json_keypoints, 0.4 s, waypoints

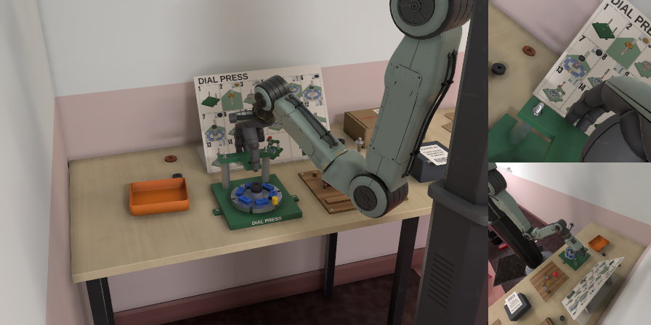R 596 74 901, 1 1 -100, 97 -24 1, 87, tips 19 2 149, 31 108 150, 9 108 150, -14 52 67. Base. Camera -532 768 1588, 76 -45 -47, -52 -85 -1
{"arm": {"points": [594.5, 72.8, 1021.1, 543.8, 87.2, 900.6, 648.0, 60.9, 901.6], "thumb": [19.1, 1.6, 148.7], "index": [30.5, 108.2, 150.0], "middle": [8.5, 108.2, 149.7], "ring": [-13.5, 52.1, 66.9]}, "base": [0.0, 0.0, 0.000]}

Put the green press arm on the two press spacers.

{"arm": {"points": [594.7, 72.9, 1020.9, 542.3, 87.8, 900.4, 650.1, 60.6, 901.4], "thumb": [19.1, 0.1, 149.3], "index": [30.6, 110.6, 150.0], "middle": [8.6, 110.6, 149.7], "ring": [-13.5, 52.2, 66.9]}, "base": [0.1, 0.0, 0.000]}
